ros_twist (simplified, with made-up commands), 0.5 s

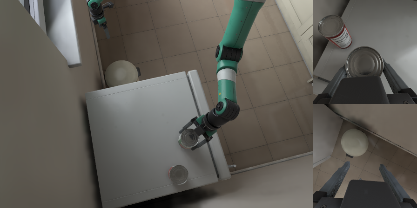R 368 -316 780, 0 0 -100, 0 -100 0, 80. L 368 459 945, 54 1 -84, 3 -100 1, 75. Base. Camera 549 481 1863, -16 -23 -96, -83 56 1

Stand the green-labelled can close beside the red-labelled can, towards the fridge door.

right_twist: {linear: {x: 0.000, y: 0.000, z: 0.000}, angular: {x: 0.00, y: 0.00, z: 0.00}}
right_gripper: {position: 0.080}
left_twist: {linear: {x: 0.055, y: 0.178, z: -0.005}, angular: {x: 0.00, y: 0.01, z: 0.33}}
left_gripper: {position: 0.065}
cmd_vel: {linear: {x: 0.000, y: 0.000}, angular: {z: 0.000}}
